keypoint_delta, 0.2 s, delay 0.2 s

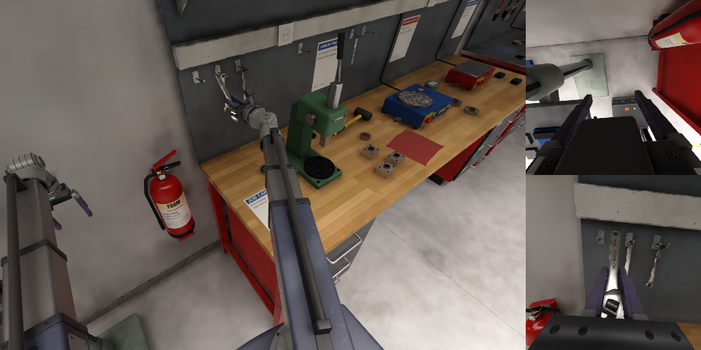R -123 485 887, -58 8 81, 81 0 58, 22. L -624 702 494, 0 100 0, 81 0 58, 80. Camera 1778, 0 71 71, 100 0 0

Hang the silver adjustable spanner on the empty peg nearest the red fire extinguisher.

R459499486519497514484497489 L500500500499500500499500500
